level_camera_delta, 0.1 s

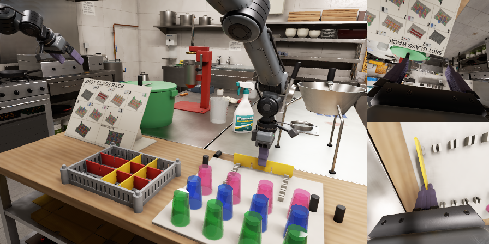R 294 405 811, 1 100 0, -46 0 -89, 3. L -476 91 1096, 30 64 71, -92 0 38, 94. Base. Camera 1307, 1 31 95, 100 -3 0

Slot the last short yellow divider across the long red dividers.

R499461499500500500497 L501500500 B500500500
